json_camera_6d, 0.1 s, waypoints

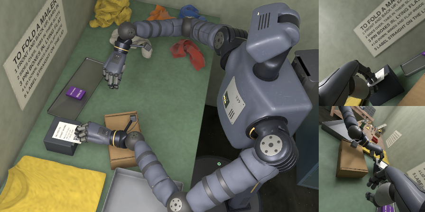R -177 -90 1444, -13 69 71, -37 63 -68, 12, tips 15 34 124, 24 60 125, 7 60 125, -10 40 66, -21 39 59. L -297 110 1347, -74 27 61, 64 57 52, 7, tips 15 -36 125, 24 -57 126, 6 -59 125, -9 -41 66, -21 -39 60. Base. Camera 1246, 7 -59 -80
{"right": {"position": [-0.177, -0.090, 1.444], "rotation": [0.921, 0.348, -0.175, -0.369, 0.631, -0.682], "gripper": 0.012, "thumb": [0.015, 0.034, 0.124], "index": [0.024, 0.060, 0.125], "middle": [0.007, 0.060, 0.125], "ring": [-0.010, 0.040, 0.066], "little": [-0.021, 0.039, 0.059]}, "left": {"position": [-0.297, 0.110, 1.347], "rotation": [0.205, -0.774, 0.599, 0.636, 0.571, 0.519], "gripper": 0.007, "thumb": [0.015, -0.036, 0.125], "index": [0.024, -0.057, 0.126], "middle": [0.006, -0.059, 0.125], "ring": [-0.009, -0.041, 0.066], "little": [-0.021, -0.039, 0.060]}, "base": [0.000, 0.000, 0.000]}

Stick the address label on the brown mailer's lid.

{"right": {"position": [-0.177, -0.090, 1.444], "rotation": [0.919, 0.350, -0.181, -0.374, 0.631, -0.679], "gripper": 0.011, "thumb": [0.015, 0.033, 0.124], "index": [0.024, 0.060, 0.126], "middle": [0.007, 0.060, 0.126], "ring": [-0.010, 0.041, 0.065], "little": [-0.021, 0.039, 0.059]}, "left": {"position": [-0.297, 0.110, 1.348], "rotation": [0.211, -0.774, 0.596, 0.640, 0.571, 0.515], "gripper": 0.000, "thumb": [0.018, -0.062, 0.113], "index": [0.021, -0.044, 0.120], "middle": [0.005, -0.046, 0.119], "ring": [-0.010, -0.041, 0.063], "little": [-0.020, -0.039, 0.057]}, "base": [0.000, 0.000, -0.001]}
